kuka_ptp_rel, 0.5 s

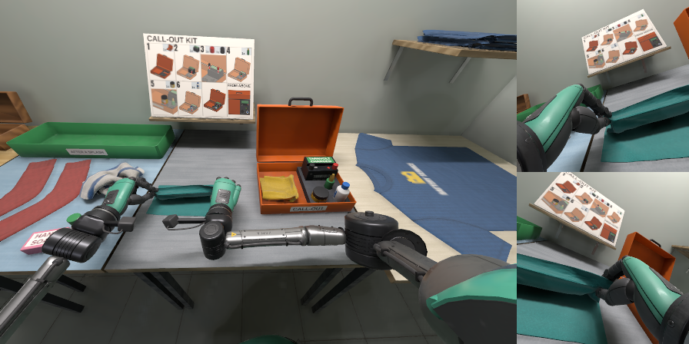R joints 55 24 -82 105 -30 -94 103, 564 -32 850, 68 -7 -73, 67 -36 65, 0, tips 14 39 125, 25 48 125, 6 50 126, -11 43 56, -22 42 51. L joints 14 39 -18 109 16 -20 42, 604 179 858, 58 -40 -71, -78 -2 -63, 0, tips 13 -38 125, 24 -46 124, 6 -49 125, -10 -43 56, -22 -42 51. Torso joints 220. Base. Head -16 33. Camera 165 -25 1277, 71 -23 -66, -27 -96 4

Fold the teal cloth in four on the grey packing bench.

R: PTP_REL {A1 -2.09, A2 -0.69, A3 -1.87, A4 -0.99, A5 -2.76, A6 -0.70, A7 1.10}
L: PTP_REL {A1 -4.68, A2 -0.85, A3 1.33, A4 -0.79, A5 -1.86, A6 4.30, A7 -0.73}
